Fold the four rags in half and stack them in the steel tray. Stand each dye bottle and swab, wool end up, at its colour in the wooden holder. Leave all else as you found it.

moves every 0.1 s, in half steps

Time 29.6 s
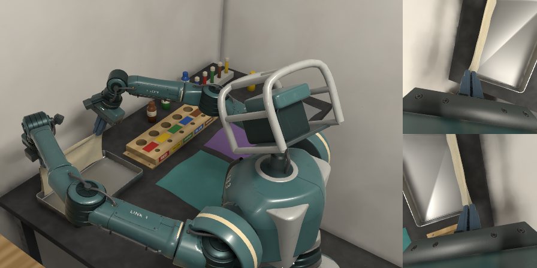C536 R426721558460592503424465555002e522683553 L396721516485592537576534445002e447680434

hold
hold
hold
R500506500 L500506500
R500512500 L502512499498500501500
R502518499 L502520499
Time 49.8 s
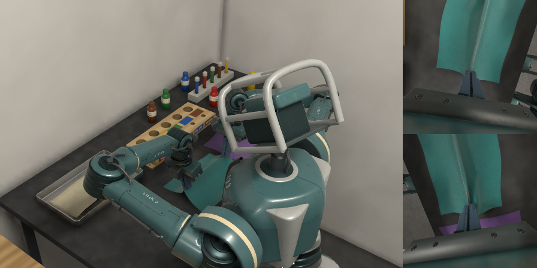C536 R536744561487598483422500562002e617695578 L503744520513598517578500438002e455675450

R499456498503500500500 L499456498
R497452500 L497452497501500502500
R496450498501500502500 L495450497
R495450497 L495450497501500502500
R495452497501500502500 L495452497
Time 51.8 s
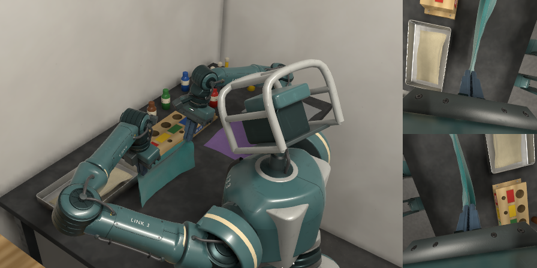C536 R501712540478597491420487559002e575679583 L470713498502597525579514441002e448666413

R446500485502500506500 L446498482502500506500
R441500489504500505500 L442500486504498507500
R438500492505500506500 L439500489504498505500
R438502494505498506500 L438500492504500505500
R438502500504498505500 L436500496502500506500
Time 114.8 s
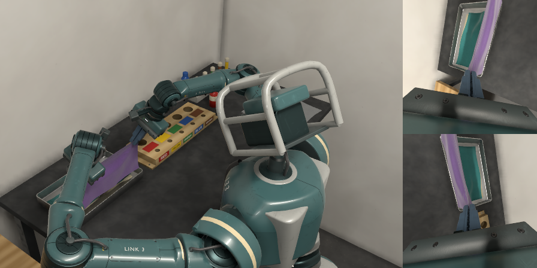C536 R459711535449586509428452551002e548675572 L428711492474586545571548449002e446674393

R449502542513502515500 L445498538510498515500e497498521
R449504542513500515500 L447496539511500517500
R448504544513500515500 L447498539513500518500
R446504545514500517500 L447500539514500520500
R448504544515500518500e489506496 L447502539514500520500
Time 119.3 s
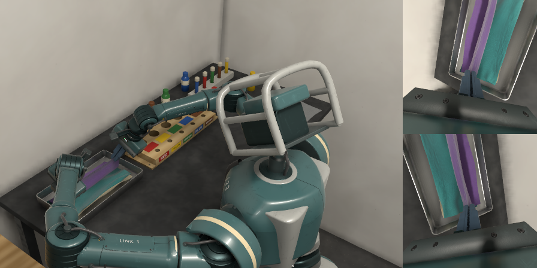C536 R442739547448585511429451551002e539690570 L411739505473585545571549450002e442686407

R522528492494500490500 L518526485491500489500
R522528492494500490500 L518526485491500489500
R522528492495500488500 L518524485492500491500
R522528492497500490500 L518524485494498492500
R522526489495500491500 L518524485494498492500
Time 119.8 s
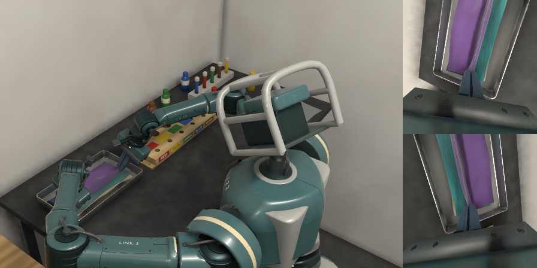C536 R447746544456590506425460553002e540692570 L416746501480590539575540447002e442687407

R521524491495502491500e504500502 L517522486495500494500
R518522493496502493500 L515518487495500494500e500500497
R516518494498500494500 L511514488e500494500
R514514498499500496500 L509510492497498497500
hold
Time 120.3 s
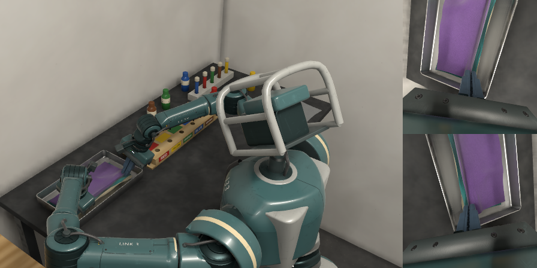C536 R450750541460591503424465555002e540693570 L420750498484592537577535446002e442688406

R504506505500500497500 L500502497499500498500
hold
hold
R503504503502500499510 L499500498497498500510
R503504503502500499508 L499500498497498500508
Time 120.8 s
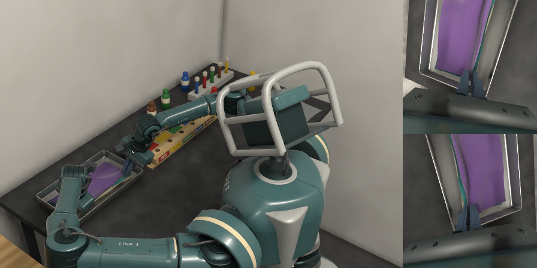C536 R450750542460592503424465554009e540693570 L419750498484592536577534446012e442688406

L501500502500500500500
R503502500
R502502499500500500507 L500500500500500500507
R500500500
hold
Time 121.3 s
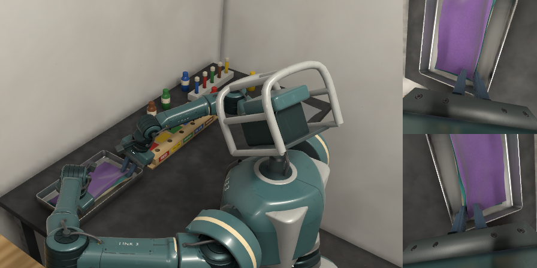C536 R451750542460592503424465554017e540693570 L419750498484592536577534446017e442688406

R500500500 L501500502
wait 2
L500498500
R505490496 L505490496
R510480494500500500505 L509480492500500500505
R514466491499500498500 L514466491
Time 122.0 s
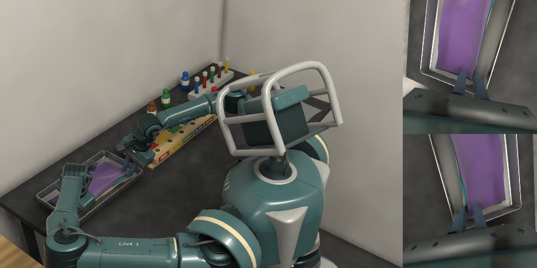C536 R452748541460592503424465554018e541692571 L421748497484592536577534446020e442687405

R515458490497500497508 L516458492499500496506
R515454490497502497500 L517454489498500494500
R517452489496502495503 L517452489496500495503
R522456489495500494500 L521456491496500495500
R525460492496500493503 L526460494495500494503
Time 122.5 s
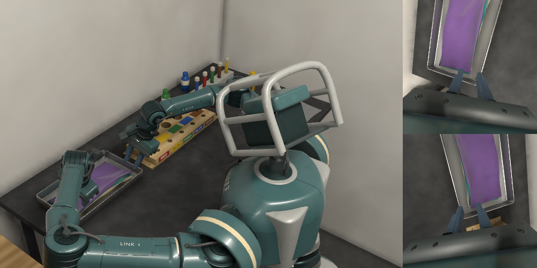C536 R457736538464593500423470556029e543686572 L426735495488593534578530445029e443682402

R530462496496500493500 L531462497495500494500
R534462497495500494503 L536464499495502494503
R540466501495500494500 L541466502495502494500
R544468503495500494503 L545468504496500493503
R548470507495500494500 L548472507496500493500
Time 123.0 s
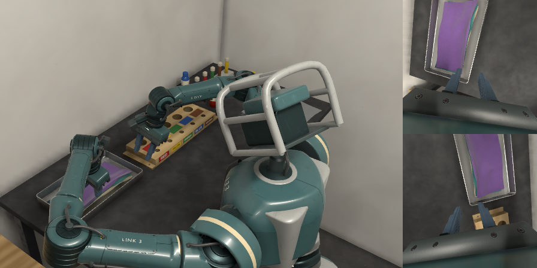C536 R467726538470595496421477557038e550682574 L436726494494595530579523444038e444677403

R548474507496502493500 L549474509495500494500e505476519
R541482505496502493500 L542480509495500494500e506476516
R532488504496500495500 L531486506e503488513
R517494504 L515494503e501496507
hold
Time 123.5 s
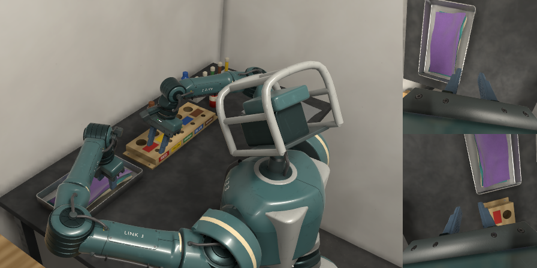C536 R477721539474596493420482558038e557680577 L446721496498596527580518443038e445673407

hold
L500502500
R501500502 L503502503
R507502512499498498500 L512502511499498498500
R518506524499494498500 L526504522497496497500
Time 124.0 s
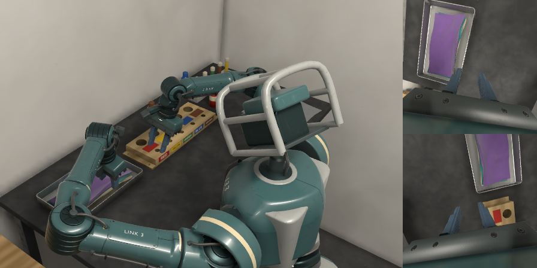C536 R478722541475596493420483557038e558680577 L448721498498596526581517444038e445673408

R529508541499492496500 L542508535498492494500
R535510551498490494500 L553510545498490494500
R539512556495488494500 L558510548498488494500
R541512559496488493500 L559512549498488494500
R541510559498488494500 L561512551498490494500
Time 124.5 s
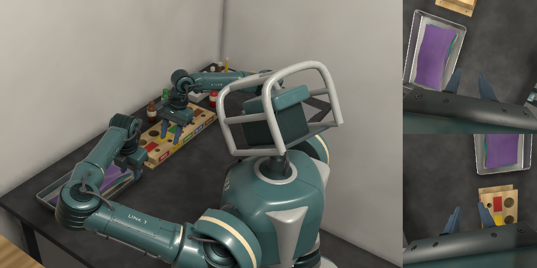C536 R488725556481597488413489549038e569684581 L463724511501597524587511452038e446671423

R540510558498488494500 L561512551498490494500e518490563
R541510559496488493500 L562512550498488494500
R541510559496488493500 L559510549498488494500
R540512558498490494500 L559512549498488494500
R540512558498490494500 L559512549498488494500
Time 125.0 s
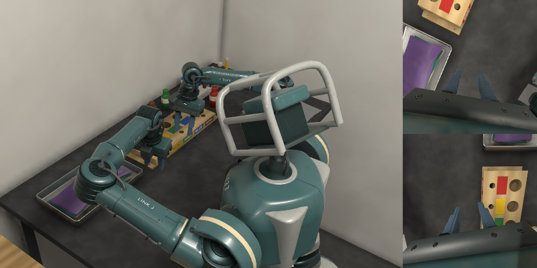C536 R499728573488598483408495539038e579688583 L479728525504598521592505462038e452670441

R540510558498488494500e524502501 L559510549498490494500
R538510555498488494500e523496499 L557510546498490494500
R532508544496492495500e516500500 L545508535499492496500
R523504530497494497500 L532506526499494496500
R511502517 L514502514
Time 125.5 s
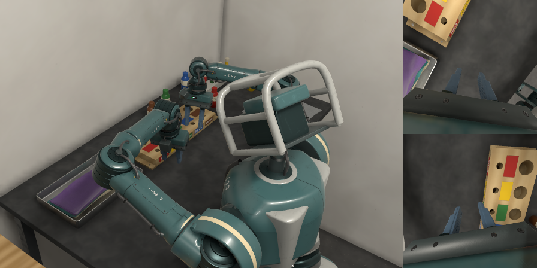C536 R508730585493598480405500531038e584688583 L491730535507598519595499469038e460671455

L504502505
L500500500
hold
hold
B500498499
B501495497
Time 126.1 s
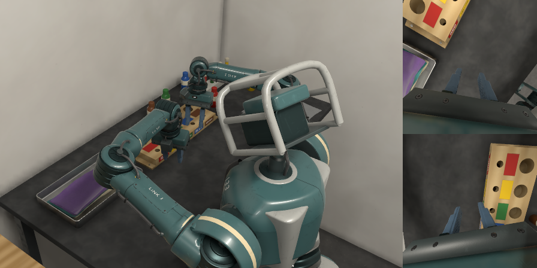C536 R508730585493598480405500531038e584688583 L492730536507598520595499469038e460671456

B501492495
B502488494
B502485492
B503482490
B503479488
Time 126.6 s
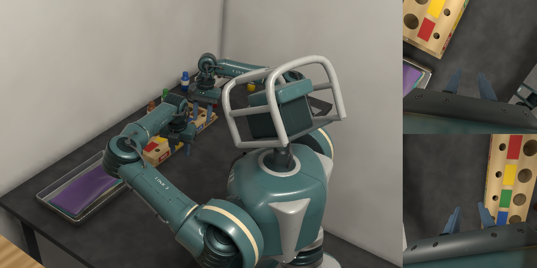C536 R515730593493598481406500533038e591688589 L497730544508598519594499466038e463671465

B503476486
B503473485
B504471484
B505469483
B505467482
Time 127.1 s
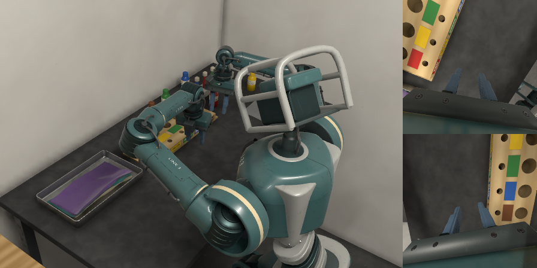C536 R532730611491598481408500540038e606688600 L511730563509598519592499460038e471671484

B504466481
B504465479
B505463479
B505462479
B505462479
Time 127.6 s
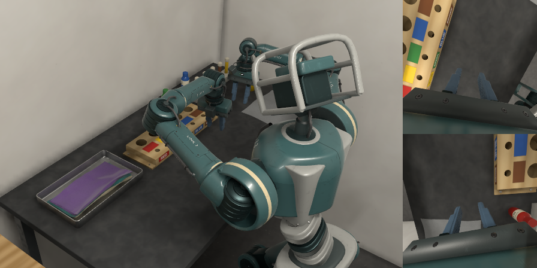C536 R555730631490598482412500547038e627688614 L530730585510598518588499453038e484671509

B505462478
B505462478
B505462479
B505463480
B505464480
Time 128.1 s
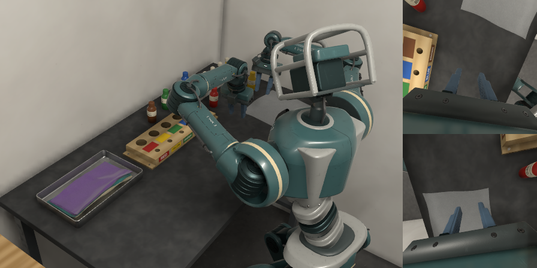C536 R579730650488598483416500554038e650688627 L551730606512598517584499446038e499671534

B505466480
B504468482
B504469483
B504471484
B504474485
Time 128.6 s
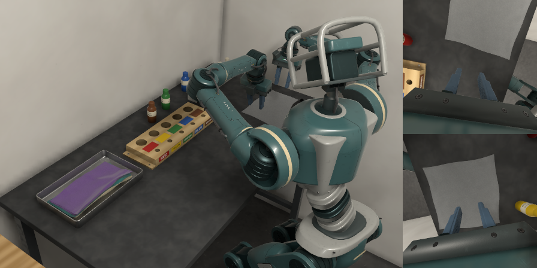C536 R601730664487598483420500560038e671688637 L570730622513598516580499440038e513671555

B503477487
B503480488
B502482490
B502485492
B502489494
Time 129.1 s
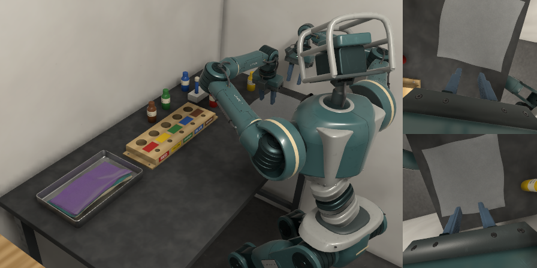C536 R614730671486598484422500563038e684688642 L581730631513598516578500437038e523671566

B501492495
B501495497
hold
hold
hold
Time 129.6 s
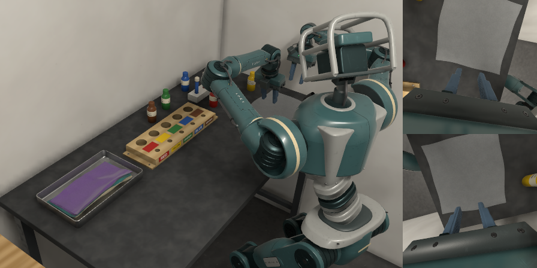C536 R616730673487598484423500563038e686688643 L583730632514598516577499436038e524671569

hold
hold
hold
R501510502 L501510502
R503522503 L503522503
R504534505 L504534505
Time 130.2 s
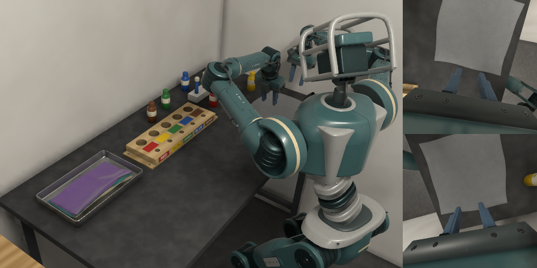C536 R616733673486598484423499563038e687689643 L583733633514598516577499436038e525673570

R505540503 L504540505
R505542503 L504542505
R507542505 L504542505
R505542506 L505542503
R505544506 L504542505
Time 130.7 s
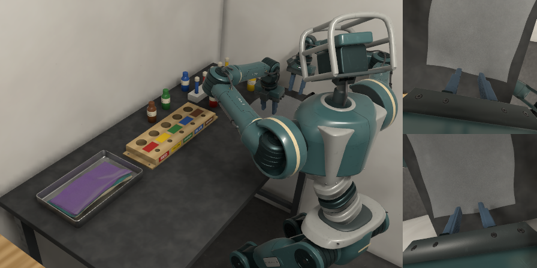C536 R618745675487598484423500563038e688693642 L584745634513598516577499436038e526678572

R505542506 L505542506
R507540505 L505542506
R505534503 L504534505501500502500
R503526503 L503524503
R501516502 L501516502
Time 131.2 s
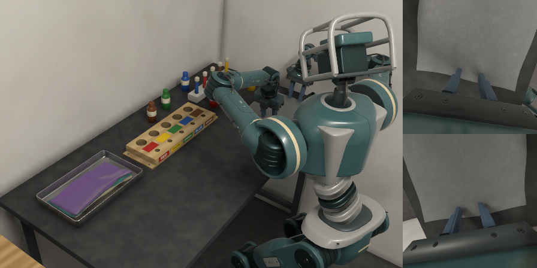C536 R619754676487598484423500563038e688696642 L585754635513598516577500436038e528684574

R500510500 L500510500
R500508500 L500508500
R500508500 L500508500
R500508500 L500506500
R500508500 L500506500
hold
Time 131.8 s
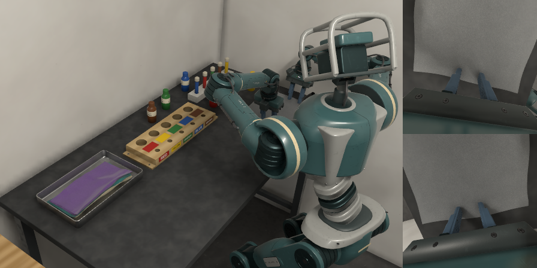C536 R619755676486598485423499564038e688697642 L585756635513598516577500436038e528685574

hold
R500508500499500498496 L500506500500500500495
hold
R502508499499500498497
hold
hold
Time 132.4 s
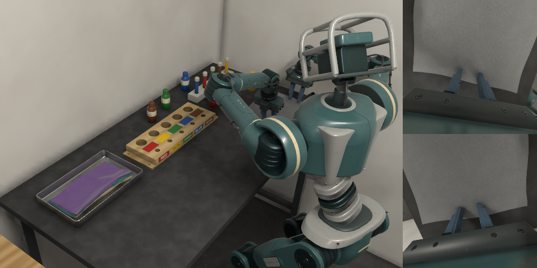C536 R619755676486598485423499564033e688697642 L586756635513598516577500436034e528685574

R503508497497500500497 L498506501500500500495
hold
hold
R502508499499500498494 L498506501498500501495
hold
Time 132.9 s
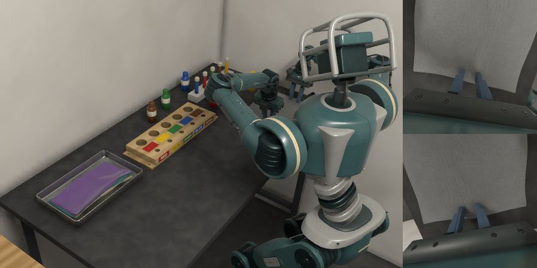C536 R619755676486598485423499564025e688697642 L586756635514598516577500436025e528685574

hold
R502508499499500498495 L500506500500500500495
hold
hold
R502508499499500498497 L498506501500500500497
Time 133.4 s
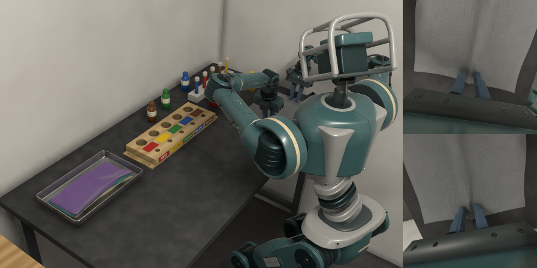C536 R619755676486598485423499564021e688697642 L586756635514598516577500436021e528685574

hold
hold
hold
R503508497499500498495 L498506501498500501495
hold
hold
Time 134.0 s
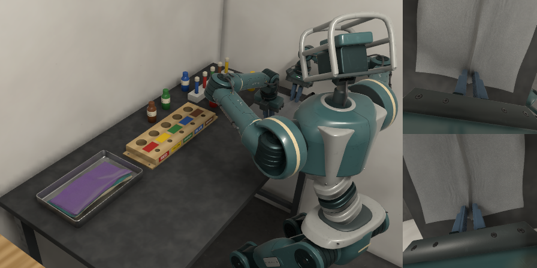C536 R619755676486598485423499564014e688697642 L586756635514598516577500436014e528685574

hold
R502508499497500500496 L499506498500500500496
hold
R502508499499500498497 L498506501500500500497
hold
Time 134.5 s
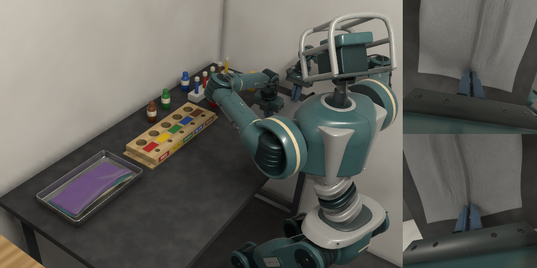C536 R619755676486598485423499564006e688697642 L586756635514598516577500436005e527685574

hold
hold
R502508499499500498495 L498506501498500501495
hold
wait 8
R502500499 L500498500
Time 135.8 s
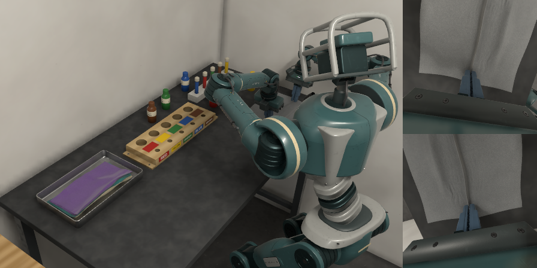C536 R619755676486598485423499564002e688697642 L586756635513598516577500436002e528685574

R502492499 L500488500
R502482499 L500480500
R500474500 L499474498
R500470500 L499472498
R501468502 L500470500
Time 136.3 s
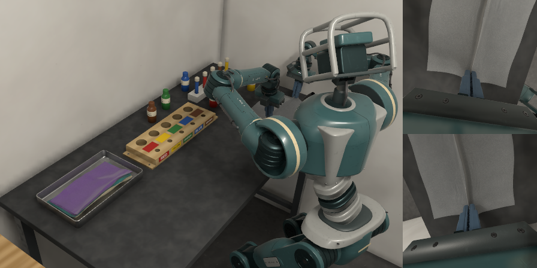C536 R619749676487598484423500564002e688696642 L585750635513598516577500436002e527682574

R500464503 L500464500501500502500
R498462501e499480498 L497460500
R499456498501500502500 L497456500501500502500
R497450497 L496450498
R497446497503502503500 L493446495503502503500
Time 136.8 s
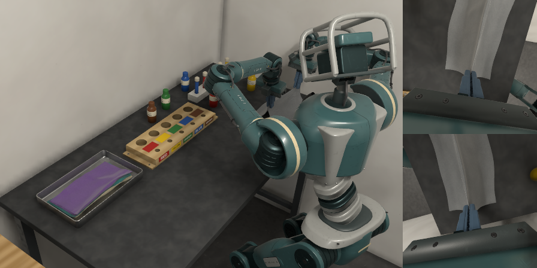C536 R619737675485598485423498564002e688691642 L585737635512598517577501436002e527676572

R495442494 L492442496
R494444492503502503500 L491444492503500503500
R491448492 L489448491501502504500
R491456489503502503500 L485456489501502504500
R487464487505504503500 L481464487503504503500
